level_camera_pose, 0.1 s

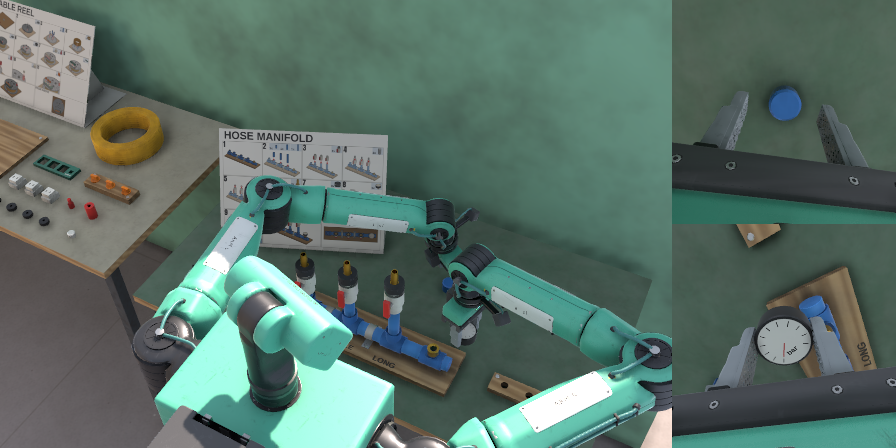R 210 1316 961, 0 100 1, -71 1 -70, 48. L 207 1388 1187, 19 98 10, 43 1 -90, 65. Base. Camera 1443, -3 71 70, 100 5 0
R552829490500600501429501430048 L552847547519598510543501410065 B500500500

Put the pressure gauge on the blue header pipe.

R542828487500600500418500443038
